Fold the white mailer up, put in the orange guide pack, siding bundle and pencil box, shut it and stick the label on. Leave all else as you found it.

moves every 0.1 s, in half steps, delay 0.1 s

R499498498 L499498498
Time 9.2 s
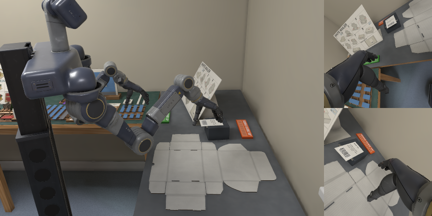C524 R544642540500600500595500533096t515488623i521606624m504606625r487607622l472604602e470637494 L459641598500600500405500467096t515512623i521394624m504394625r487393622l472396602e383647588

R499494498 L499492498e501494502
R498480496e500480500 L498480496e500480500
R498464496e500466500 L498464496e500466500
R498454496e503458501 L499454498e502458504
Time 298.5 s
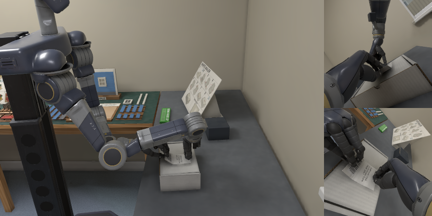C524 R520662500501600500498500600000t516542624i523549625m506549625r490543556l478542551e452627455 L496658499577564501436577499000t514460624i523447625m506447624r490457556l478459551e410644572

Lt500505500i500495500m500495500
Lt500509500i500492500m500493500r500502504l500500503
Lt501510500i500493500m500494501r500501504l500501503
Lt501509500r500502507l501502506
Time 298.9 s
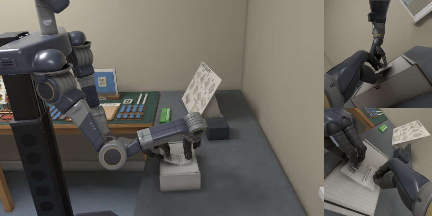C524 R520662500501600500498500600000t516542624i523549625m506549625r490543556l478542551e452627455 L496658499577564502436577499015t515469624i523439625m506439624r490459559l478459553e410644572

Lt501506501m501498501l500501504
Lr500500503l500500503
L491496500r500500502l500500502
L487492500r500500502
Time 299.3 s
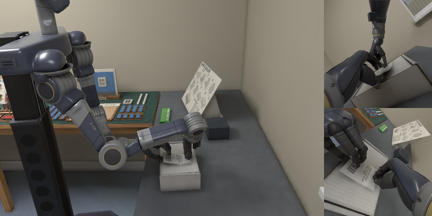C524 R520662500501600500498500600000t516542624i523549625m506549625r490543556l478542551e452627455 L496658499577564502436577498021t516473625i523437625m507437625r490459564l478460558e410644572

L478492500t500501500
L474496501t499497500r500500501l501500501
L474500501t499496500r500500501
L474500501
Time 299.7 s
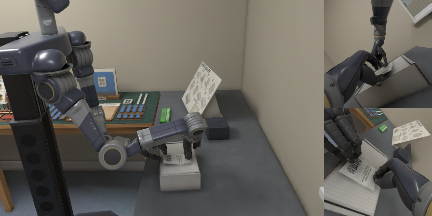C524 R520662500501600500498500600000t516542624i523549625m506549625r490543556l478542551e452627455 L491657499577564501436577499020t515472625i523437625m507437625r490460566l479460559e408644573

L474500501
L479500501
L487500502
hold
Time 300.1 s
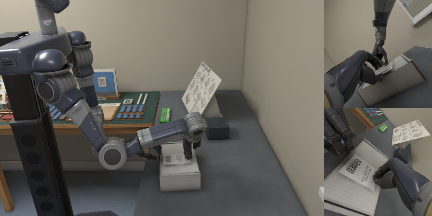C524 R520662500501600500498500600000t516542624i523549625m506549625r490543556l478542551e452627455 L486657499577564501436577499018t515470625i523437625m507437625r490460566l479460559e407644574

L500500500
hold
hold
hold
L481480502
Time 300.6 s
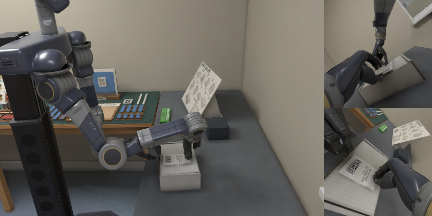C524 R520662500501600500498500600000t516542624i523549625m506549625r490543556l478542551e452627455 L486657499577564501436577499018t515470625i523437625m507437625r490460566l479460559e407644574

R496516502 L464462513500500504500t500504500i500496500m500496500
R494500501 L469464552501504515500t500512500i500487500m500487500
R487486500 L487472595501506526500t500515500i500484500m500484500
R470488501r500500499 L499476618502506532500
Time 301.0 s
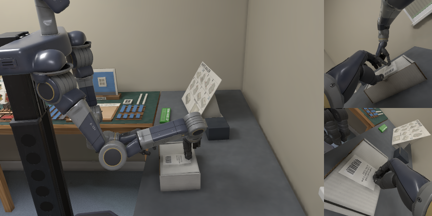C524 R519661500500600500498500600000t515542624i523550625m506549625r490543556l478542551e452628455 L480651506571570500430571500035t515478625i523428625m507428625r490460566l479460559e398645583

R457498503 L500480622501506535500
R467512500 L502482621501506535500
R488516499t501507498 L507484621502506532500t500502500i500499500m500499500
R500502500e504494494 L517490616502510532500t500510500i500491500m500491500
